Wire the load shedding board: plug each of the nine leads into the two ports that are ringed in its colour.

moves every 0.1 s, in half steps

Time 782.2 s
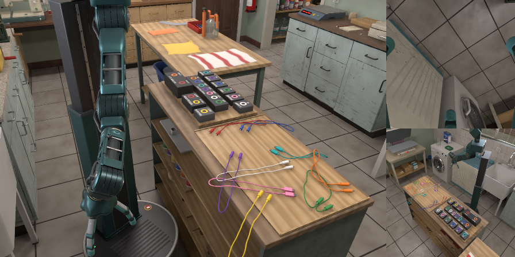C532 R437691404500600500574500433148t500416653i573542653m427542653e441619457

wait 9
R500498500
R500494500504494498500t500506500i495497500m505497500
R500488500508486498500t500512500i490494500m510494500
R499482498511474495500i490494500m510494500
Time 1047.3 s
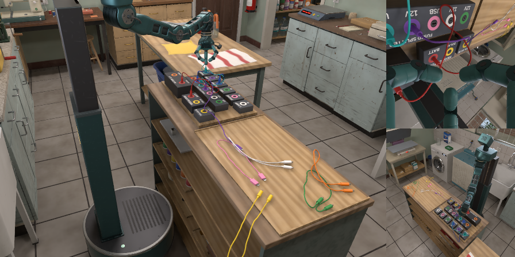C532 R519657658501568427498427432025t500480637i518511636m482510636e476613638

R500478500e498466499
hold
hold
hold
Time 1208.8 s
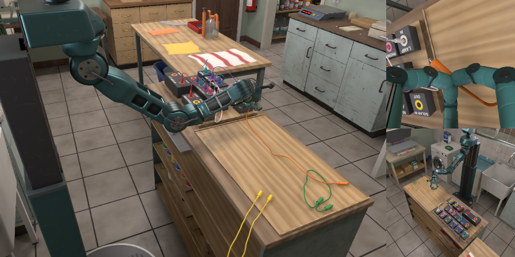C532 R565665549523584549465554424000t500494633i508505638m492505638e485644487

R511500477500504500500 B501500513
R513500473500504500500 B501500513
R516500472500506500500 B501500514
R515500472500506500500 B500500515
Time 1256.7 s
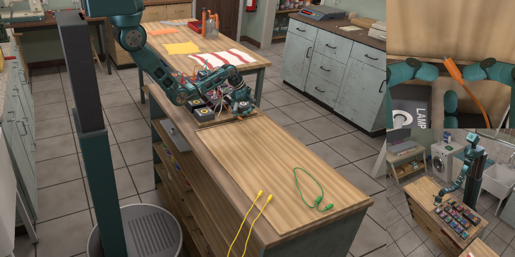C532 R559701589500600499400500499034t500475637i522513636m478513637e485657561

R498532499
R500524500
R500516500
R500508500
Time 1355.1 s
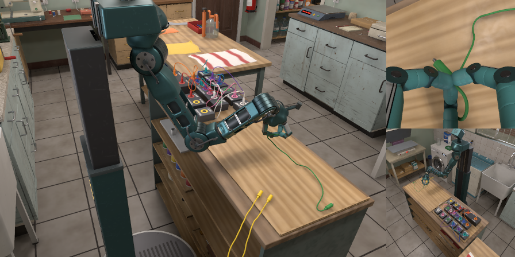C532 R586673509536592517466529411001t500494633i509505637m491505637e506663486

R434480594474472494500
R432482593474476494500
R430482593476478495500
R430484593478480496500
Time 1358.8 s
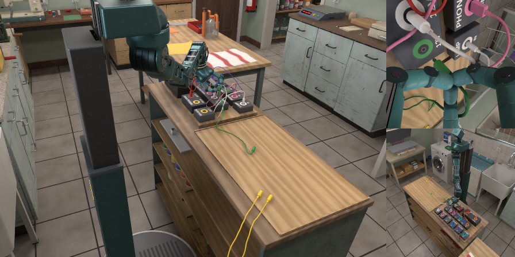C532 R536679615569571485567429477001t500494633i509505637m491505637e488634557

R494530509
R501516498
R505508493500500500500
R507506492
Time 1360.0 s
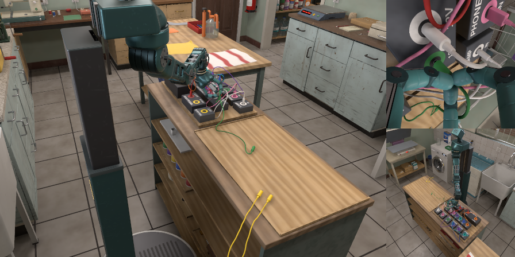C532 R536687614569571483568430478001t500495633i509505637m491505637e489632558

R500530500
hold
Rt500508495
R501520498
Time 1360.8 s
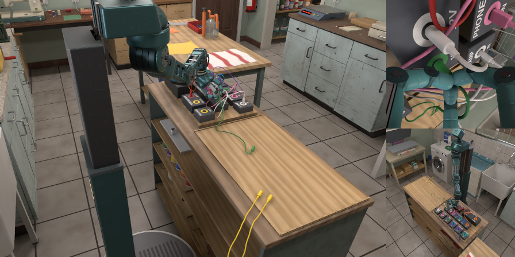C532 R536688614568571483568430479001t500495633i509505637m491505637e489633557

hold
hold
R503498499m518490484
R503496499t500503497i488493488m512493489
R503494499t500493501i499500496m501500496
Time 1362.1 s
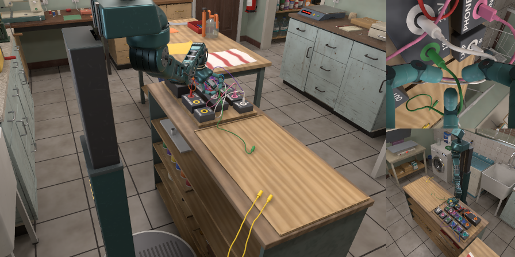C532 R535681615568571483568430479027t500480636i521512636m482510636e488633558

R472434506i498499500
R481456503i497498500
R495486502
Ri498499500
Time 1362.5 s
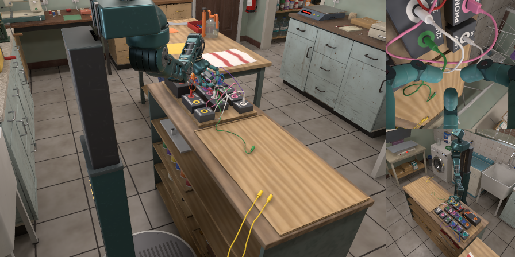C532 R530670616568571483568430479025t500480636i519511636m482510637e486631559

R502500501
hold
R498490499e500492500
R498476499e500478500
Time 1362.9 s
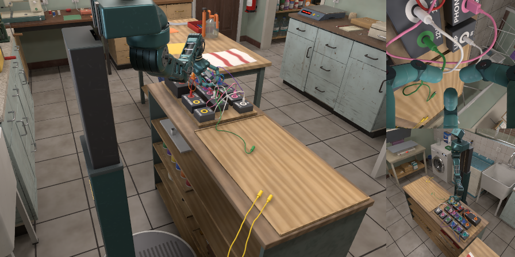C532 R530669616568571483568430479025t500480636i518510636m482510637e486630560

R500462500e500464500
R501452498e502458501
R501452498e502456501
R501456498e500456500
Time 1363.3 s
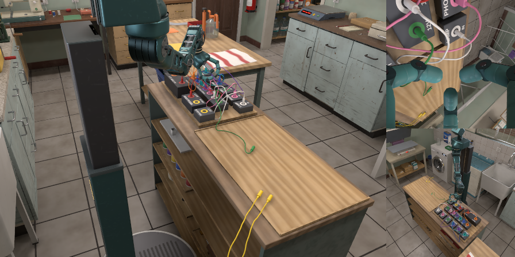C532 R530659616568571483568430479025t500480636i518510636m482510637e486621560

R500456500e500456500
R500458500e500458500
R500460500e500458500
R500460500e500458500
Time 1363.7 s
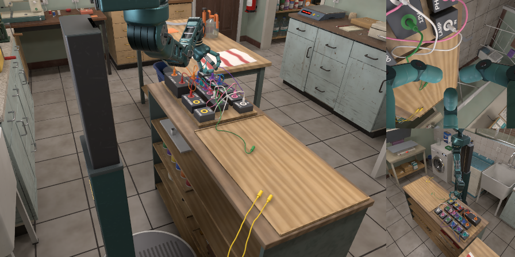C532 R530651616568571483568430479025t500480636i518510636m482510637e486612560

R500466500e501460498
R500480500e499472497
hold
hold
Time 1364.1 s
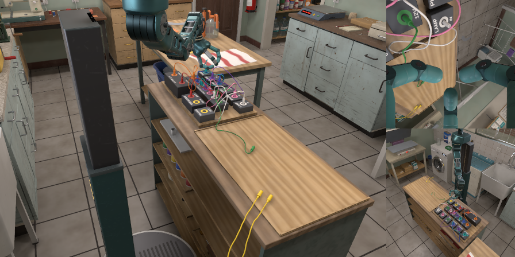C532 R530645616568571483568430479025t500480636i518510636m482510637e486606560

hold
hold
hold
R513508473499516497500t500498500i501501500m499501500
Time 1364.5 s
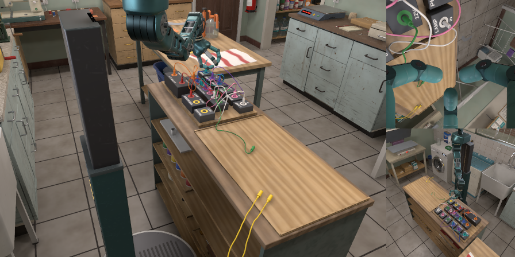C532 R530645615568571482568430478025t500480636i518510636m482510637e486606560

R528520447497534497500
R538528427499548497500
R545530415501558498500
R543530409505560498500
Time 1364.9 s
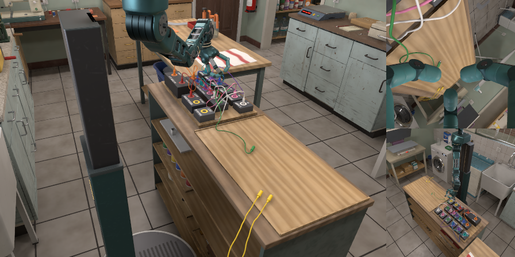C532 R539652598557570457553429454028t500478636i519511636m481511637e491611555

R537528409508560497500
R529524412513558499500
R524520415522556500500
R522520412532548502500
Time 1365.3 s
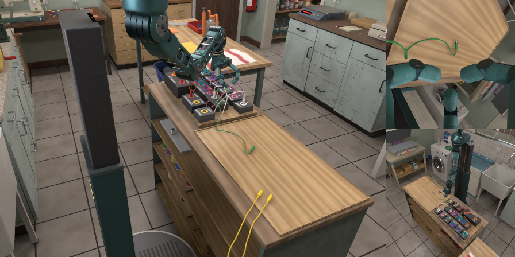C532 R544657578536577447527437427028t500478636i519511636m481511637e497621544

R524520408541540506500
R525522400547528512500
R525522394550514514500
R525522389549506513500
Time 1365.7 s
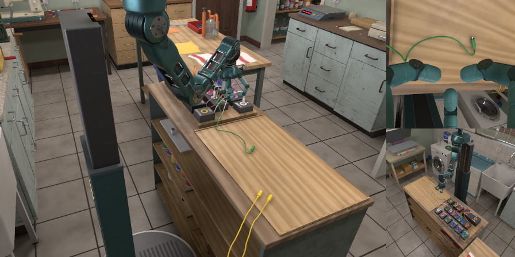C532 R549663557521594474517470406028t500478636i519511636m481511637e498635521

R523522389544502513500
R521524390539504511500
R520524392534510507500
R520526392530516506500
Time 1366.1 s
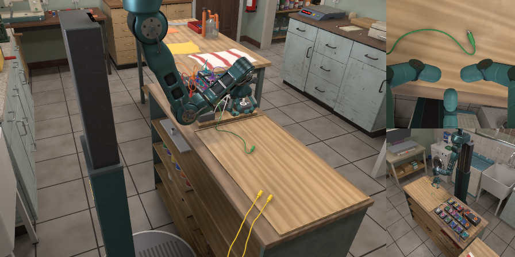C532 R553668533513599502513500401028t500478636i519511636m481511637e494643499

R520526392528520505500
R520526392526526504500
R519526389523530503500
R515526387522534500500
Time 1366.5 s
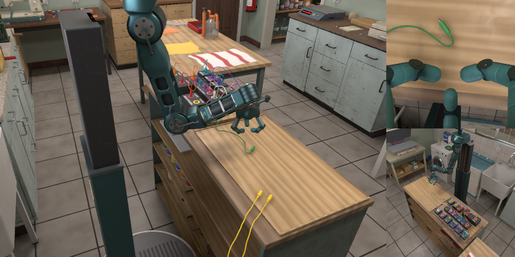C532 R557673510513597519492520402028t500478636i519511636m481511637e488646487

R512528389520536499500
R512528390518538499500
R507528391515540500500
R505526392513542499500
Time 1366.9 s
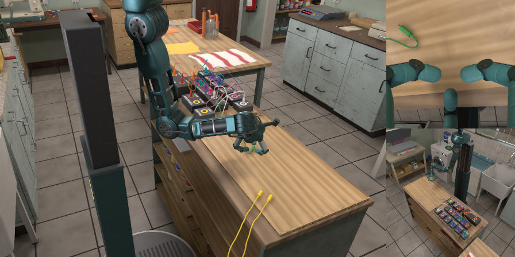C532 R559679486521594528465534413028t500478636i519511636m481511637e483646481

R501528390514544497500
R492528391512544496500
R487530393510544497500
R485534399507546499500
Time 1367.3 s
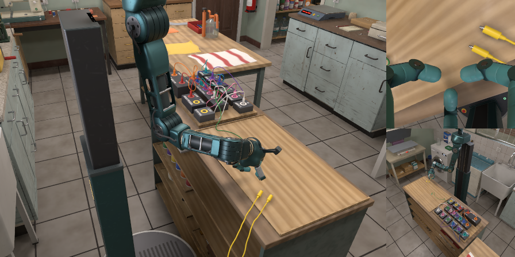C532 R558686462533590529440543433028t500478636i519511636m481511637e480647478

R486540406507544499500
R497548438506534502500
R508548475505522504500
R509530495
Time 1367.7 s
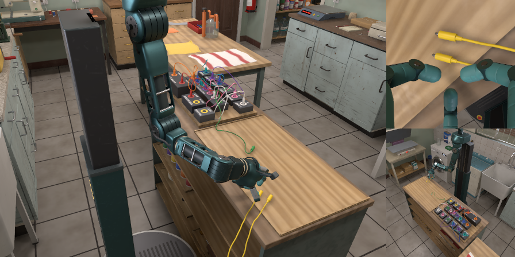C532 R558695451538589525426545450028t500478636i519511636m481511637e478647476

R504510500500502500500
R502500501
hold
hold
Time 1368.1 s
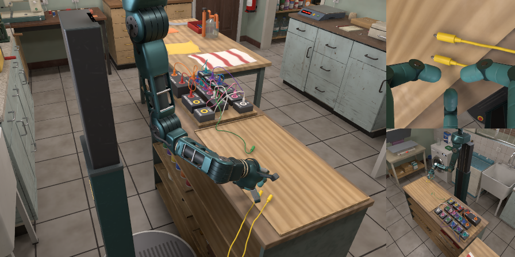C532 R558696451538589525426546450028t500478636i519511636m481511637e478647476

hold
hold
R501498503
hold
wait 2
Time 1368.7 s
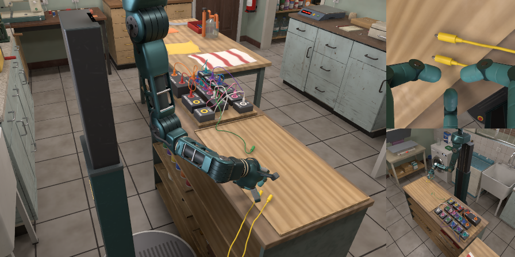C532 R558695451538589525426545450028t500478636i519511636m481511637e478647476

R519522512500502500500
R536542523500504500500
R527544519
R512534507
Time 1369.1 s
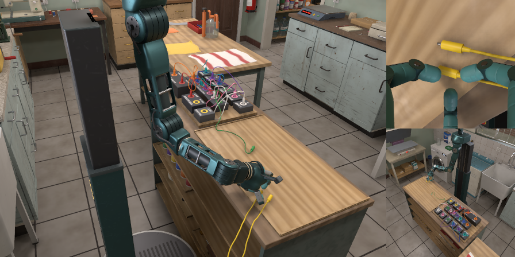C532 R563702454538589525425545452028t500478636i519511636m481511637e480646476

R502522501
R498514499
R498508499
hold
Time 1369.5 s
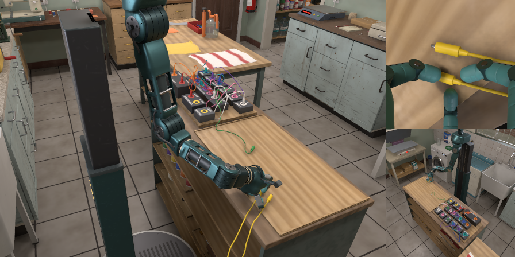C532 R563706454538589524425545452028t500478636i519511636m481511637e481646475

hold
Rt500503500i498499500m503499500
Rt500505500i496498500m504497500
Rt500505500
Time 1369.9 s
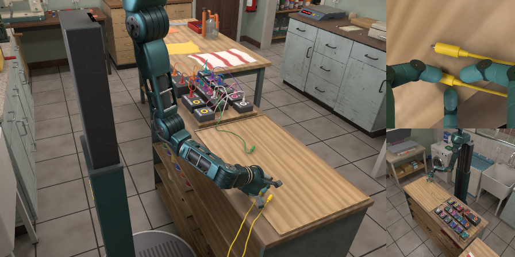C532 R563706454538589524425545452024t500480636i518510636m483510637e481646475

Rt500504500i496498500m505497500
Rt500504500i496498500m505497500
Rt500504500i496498500
Rt500504500i496498500m505497500
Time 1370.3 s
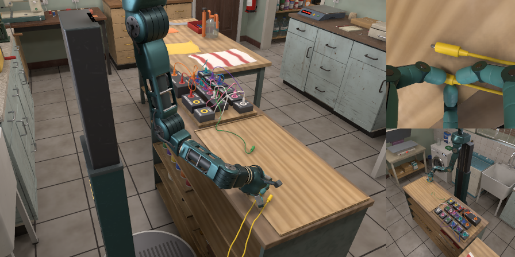C532 R563706454538589524425546452013t500485636i514508636m487507637e481646475

Rt500498500i496498500m500500499
Rt500499500i499500500m502499499
Rt500501498i497498497m504498496
Ri497498497m505497497
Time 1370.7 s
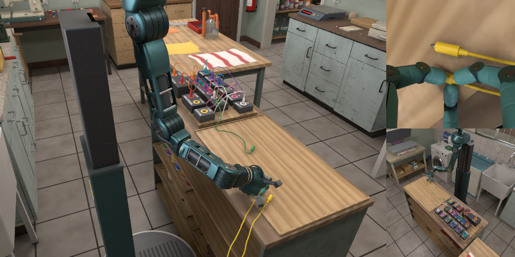C532 R563706454538589524425545452012t500485636i512507637m488507637e481646475

R500496500t500503499
R500492500
R500488500
R500484500t500501500
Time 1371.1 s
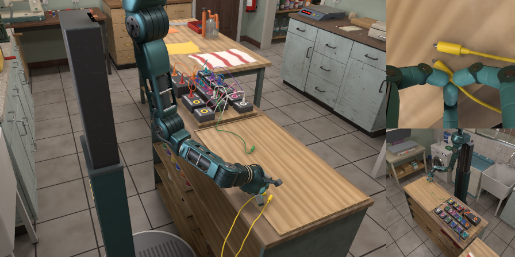C532 R563704454538589524425545452007t500488635i511506635m490505636e481646475

R500480500
R499474502
R500468500
R500466500
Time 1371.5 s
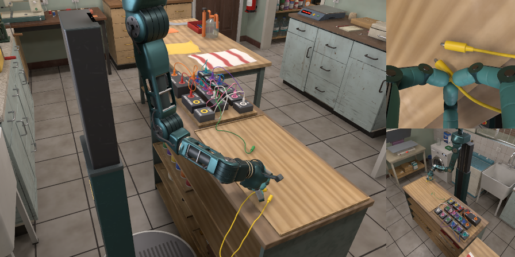C532 R563699454538589524425545452007t500488635i511506635m491505636e480646476

R500478500
R500492500
hold
hold
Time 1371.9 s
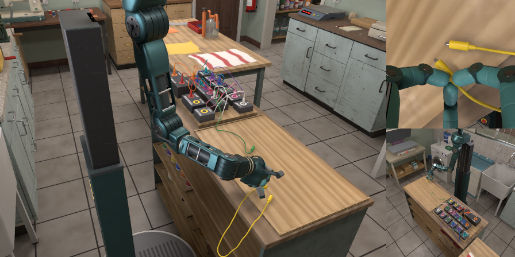C532 R563696454538589524425545452007t500488635i511506635m491505636e480647476

hold
Rt500501499m502499499
hold
hold
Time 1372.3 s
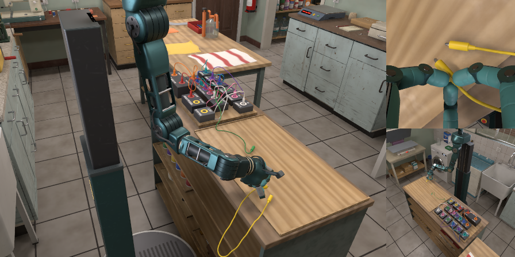C532 R563696454538589524425545452006t500489634i510506635m491505636e480646476

hold
hold
hold
R516488526496490499500
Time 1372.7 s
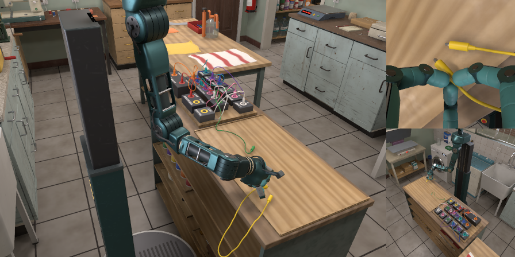C532 R563696454538589524425545452006t500489634i510506635m491505636e480646476

R531474551491478496500t500502499i495497497m505497497
R543462571483470495500t500505497i491495494m509495493
R545456587477464493500t500506496i490494492m510494492
R534456598475460492500t500506498i489494492m511493491
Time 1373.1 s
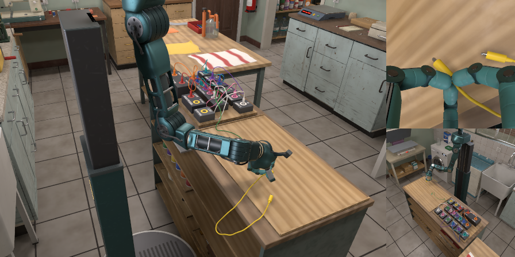C532 R572689469537591521439541432002t500493632i510506635m491505636e483646478

R519458603474458494500i489494492
R501460604472458495500t500504499i488493491m512493490
R488462605470458494500m513493490
R479468606467458495500i488493491
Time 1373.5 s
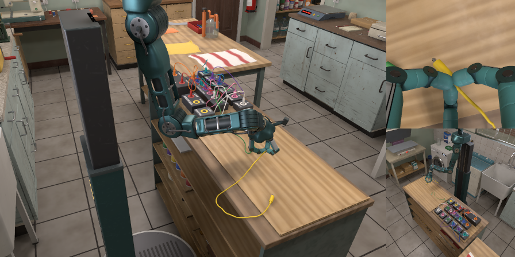C532 R573680491535593512466524409001t500494632i509505636m491505636e484646484

R471470605467458495500t500504498i487493490
R465472604466460493500i488493491m513493490
R461474603466462493500i487493490m514492489
R455478601466462493500t500504498m513492490
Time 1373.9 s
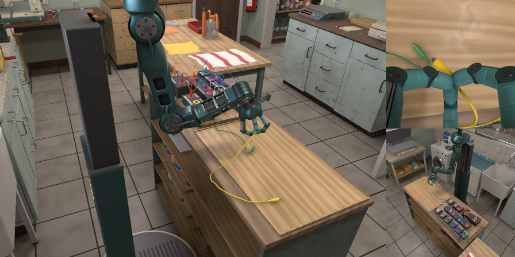C532 R566674514538593498496499400001t500494633i509505636m491505637e483647490

R451480601465462490500
R445484599466464488500
R442486597466466488500
R436488595468466487500
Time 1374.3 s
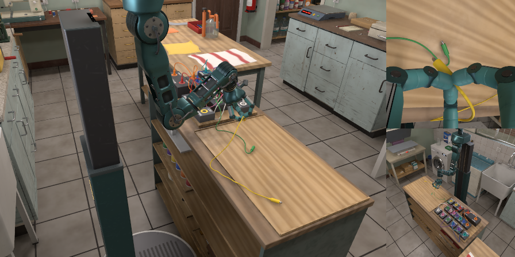C532 R554670535548586484521471407001t500494633i509505637m491505637e481647497

R434490594469466485500
R431494591469466485500
R430496588469466485500
R428500588471466486500
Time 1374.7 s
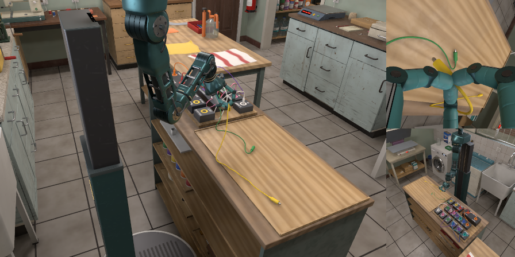C532 R540668555562575479538447424001t500494633i509505637m491505637e478646505

R429502590470466488500
R432504589470466490500
R434508590469464492500
R438518589468462500500t500505497i486492489m514492488
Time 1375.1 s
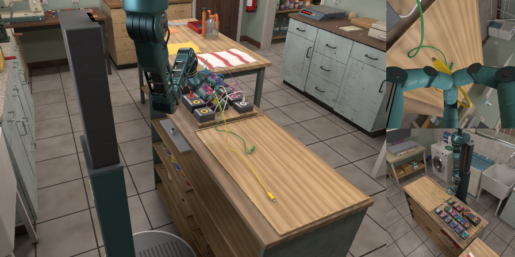C532 R525669574574564480549428451001t500494633i509505637m491505637e475643518

R445526583469462507500i487493490m514492489
R463534560476468512500t500506496i486492488m515491487
R480538535483478515500t500507495i484491486m517490485
R492526514491488511500t500508494i483490484m518489483
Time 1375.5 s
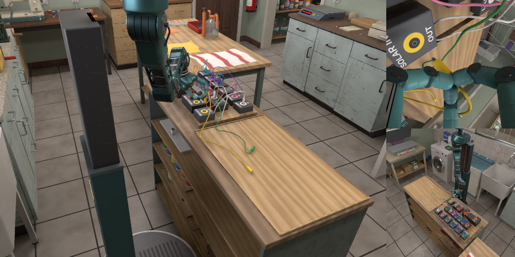C532 R516676588574566484563425479001t500494633i509505637m491505637e474637530

Rm518489484
hold
hold
hold
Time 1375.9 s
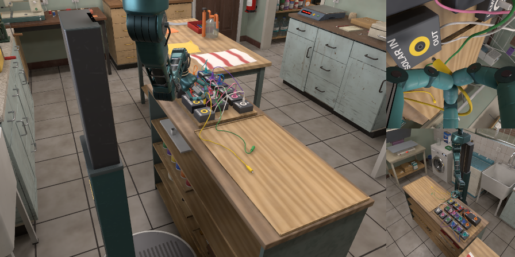C532 R516677589572567485565426481001t500495633i509505637m491505637e474637530

hold
hold
hold
hold
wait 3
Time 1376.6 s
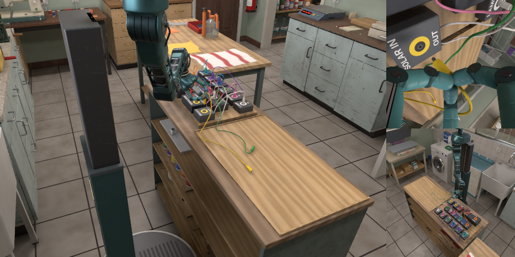C532 R516677589572567485565426481001t500495633i509505637m491505637e474637530

hold
hold
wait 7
R493524508496500500500
R488544514491500501500
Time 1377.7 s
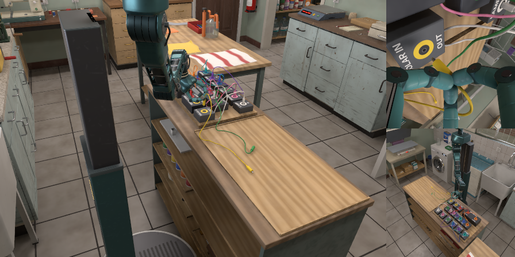C532 R515681590572567483565426483001t500495633i509505637m491505637e474637531

R494534510
R503516499
R507508492
R508506490
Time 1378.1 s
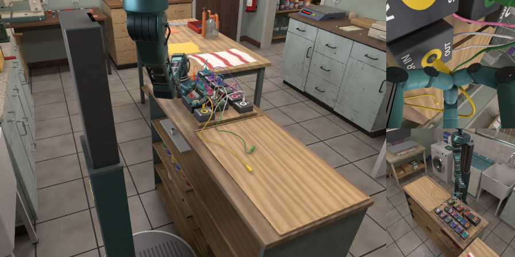C532 R516684590572567482565426484001t500495633i509505637m491505637e474636532

R506506490
R506508491
R503508497
R499510502t500507496i484491487m517490486
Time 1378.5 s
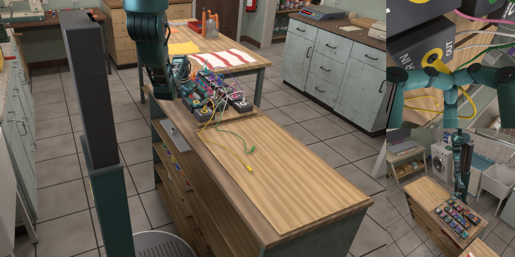C532 R517686588572567483565426484001t500495633i509505637m491505637e474637531

R497514503t500504498i487492490m514492489
R497520503t500506497i485492488m516491487
R499524502t500507495i484491486m517490485
R500526500t500508494i482490484m519489483
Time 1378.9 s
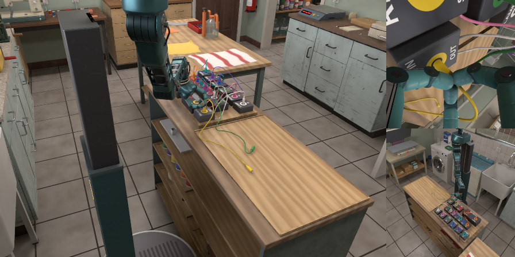C532 R516688589573566483564425483001t500495633i509505637m491505637e474636531

hold
R502522501m519489484
hold
R502520501
R502510501
